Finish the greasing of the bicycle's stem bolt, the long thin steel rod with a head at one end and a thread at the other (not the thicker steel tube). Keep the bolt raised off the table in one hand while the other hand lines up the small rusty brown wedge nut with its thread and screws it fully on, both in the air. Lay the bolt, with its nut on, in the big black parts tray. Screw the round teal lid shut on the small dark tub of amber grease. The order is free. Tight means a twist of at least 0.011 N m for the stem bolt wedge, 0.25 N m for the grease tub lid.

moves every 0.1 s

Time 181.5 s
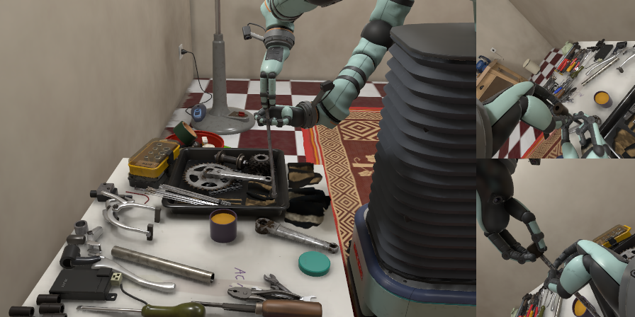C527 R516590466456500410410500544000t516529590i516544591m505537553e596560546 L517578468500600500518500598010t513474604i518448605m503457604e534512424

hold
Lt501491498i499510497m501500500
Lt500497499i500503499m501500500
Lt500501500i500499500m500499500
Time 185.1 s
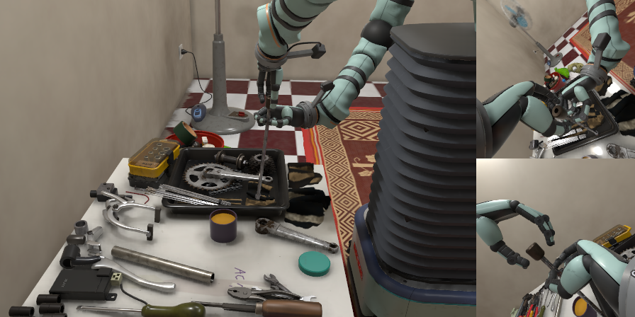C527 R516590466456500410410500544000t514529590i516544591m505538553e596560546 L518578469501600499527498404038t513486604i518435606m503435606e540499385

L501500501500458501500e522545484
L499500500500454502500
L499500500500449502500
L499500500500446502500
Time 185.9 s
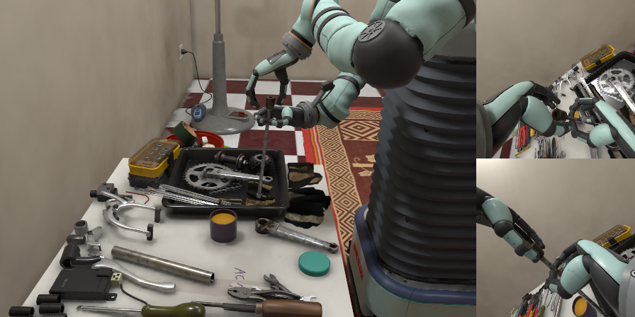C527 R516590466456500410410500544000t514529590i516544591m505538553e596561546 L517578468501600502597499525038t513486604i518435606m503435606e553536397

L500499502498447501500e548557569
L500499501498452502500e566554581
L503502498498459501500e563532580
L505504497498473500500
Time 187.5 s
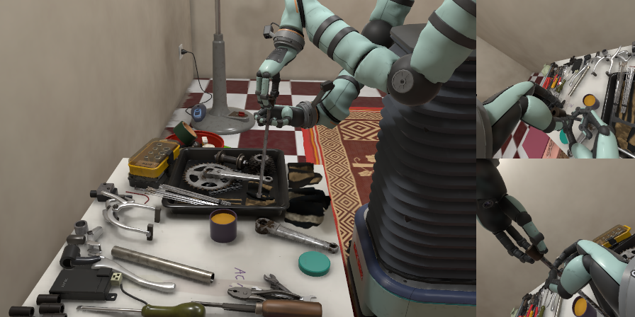C527 R516590467456500410410500544000t514529590i516544591m505538553e596560546 L517578468500600499556501583016t513477605i518449606m503449606e579556435

L500501500500502500500t499500500m500502500
L500501500501515500500t500494498i499505498m501502498e493501479
L500500500501531500500t501487496i499507497m501503498e484500457
Rt503510495i502492496 L500500501500543500500t502481494i499509496m500505497
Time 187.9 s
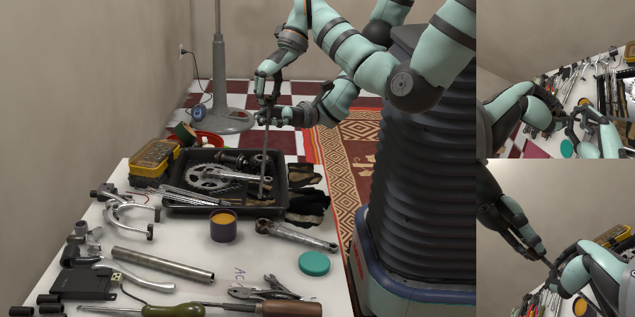C527 R516590467456500410410500544000t515530590i516544591m505538553e596560546 L517578469500600500580501561014t513477604i518451606m504450605e576556425

L501501501500551500500m500505498
L502501500500554499500i499511496m500506498
L502501499501554498500
L502500500501554498500e473451447
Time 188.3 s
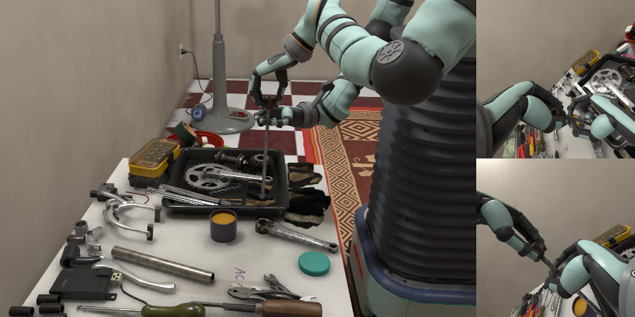C527 R516590466456500410410500544000t515530590i516544592m505538553e596560546 L517578469500600499599500485013t513476604i518450606m503450605e559541396

L503500500501554498500
L503500500501554498500
L503501500501554499500
L502501499501553499500
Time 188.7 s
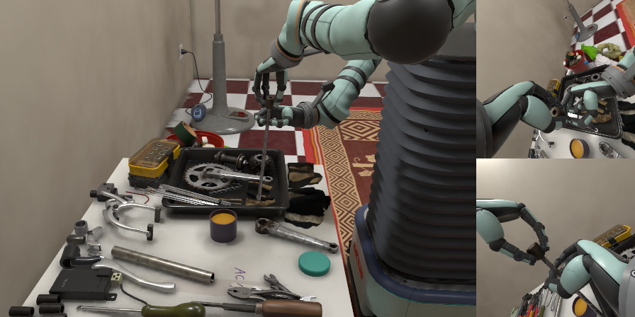C527 R516590466456500410410500544000t515530590i516544592m505538553e596560546 L518578469500600498556498417013t513476604i518450606m503450605e552523381

L501500499501552498500
L500500499501550498500
L499500499501550499500
L500499500501551499500
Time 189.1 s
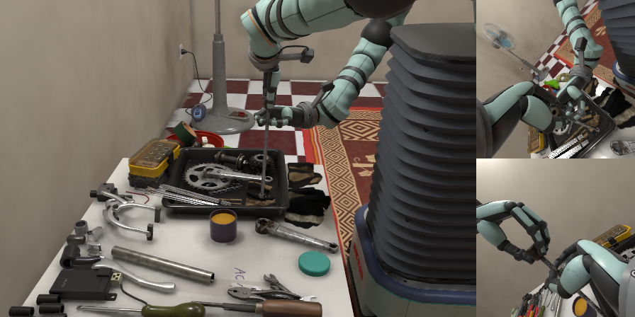C527 R516590466456500410410500544000t515530590i516544592m505538553e596560545 L518578468499600498483498401013t513476604i518451606m503450605e543510384

L502499501501553499500
L502500501501554499500
L501500500500554499500
Rt502509496 L501500500500554499500
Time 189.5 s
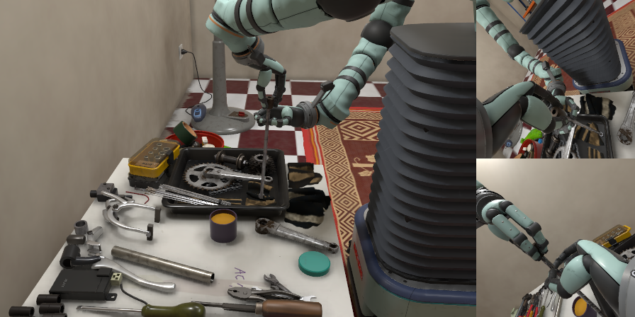C527 R516590466456500410410500544000t515530590i516544592m505538553e596560546 L518578468500600500417500444013t513476604i518451606m503450606e538513399

L501500500499554499500
L501500500499554500500
L501500500500554500500e494492543
L501500500499554500500
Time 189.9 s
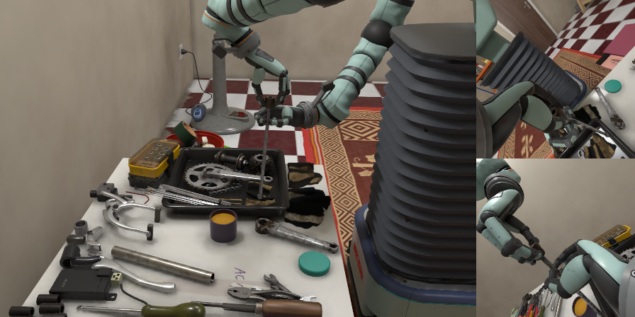C527 R516590466456500410410500544000t516530590i516544592m505538553e596560546 L518578468500600501402500522013t513476604i518451606m503450606e534511418

L501500500499554501500
L500500501499554500500e500495523
L500500500499554500500
L500500500499554500500
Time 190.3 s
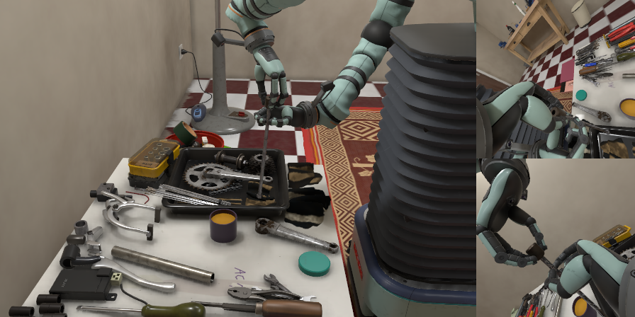C527 R516590466456500410410500544000t516530590i516544592m505538553e596560546 L518578468500600500449500586013t513476604i518450606m503450606e533510427

L501500501500554500500
L501500501500549500500e500501494
L501501501500541500500
L501500500499525500500
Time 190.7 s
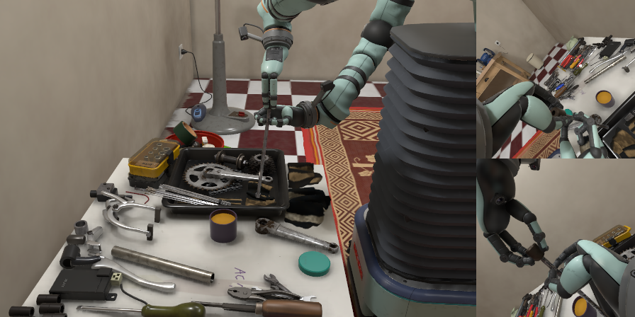C527 R516590467456500410410500544000t515530590i516544592m505538553e596560546 L518578468501600500514500599013t513476604i518450606m503450606e534511424

L501500500499509500500
L501500501500502500500t500486496i500510496
L501500500t500489497i500508497m501505498
Lt500491498i500507498m500504498
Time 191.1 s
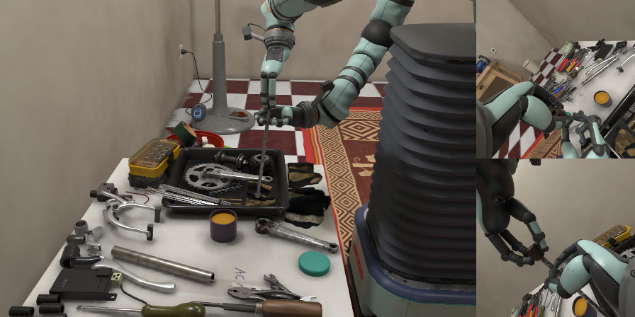C527 R516590467456500410410500544000t516530590i516544592m505538553e596560546 L518578468500600499518500598013t513476604i519451606m503450606e534512424

Lt500496499i499503499m500502499
Lt500499500i499500500m499500500
Lt500501500i499499500m500499500
Lt500501500i500498500m500498500
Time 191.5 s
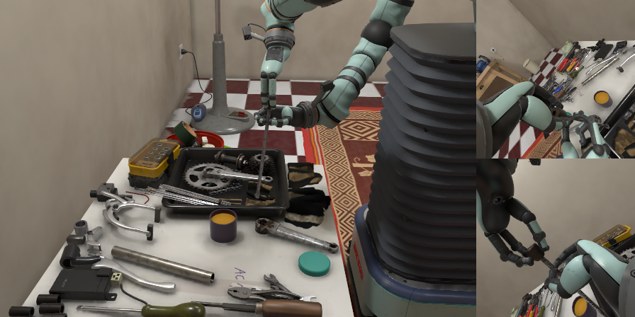C527 R516590466456500410410500544000t515530590i516544592m505538553e596560546 L518578468501600500518500598017t513478605i518449606m503449606e534512424

Rt501508497i502491494 Lt500502500i500498500m500497500
Lt500504500i500495500m500495500
Lt500509499i500488499m500488499
Lt500509500i500488500m501489500
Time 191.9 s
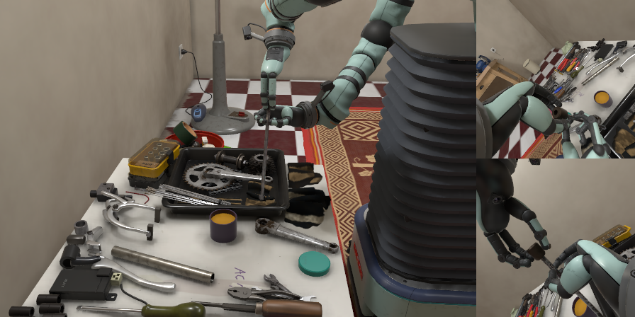C527 R516590467456500410410500544000t515529590i516544592m505538553e596560546 L518578468501600499518500598030t513483604i518441605m503441605e534512424

Lt500505500m501492500
Lt500501500
hold
hold
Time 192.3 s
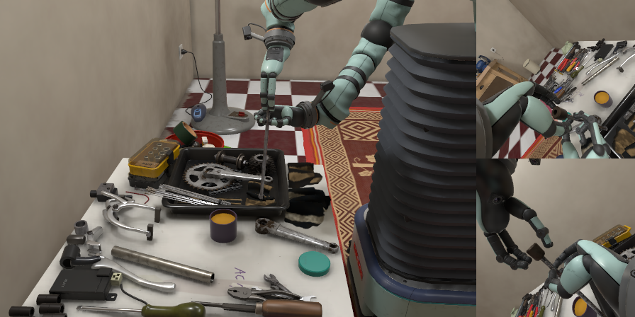C527 R516590466456500410410500544000t515529590i516544592m505537553e596560546 L518578468501600499518500598039t513486604i518435606m504435606e534512424

hold
L501501500500499501500
L501501500500488501500
L501500500500472500500
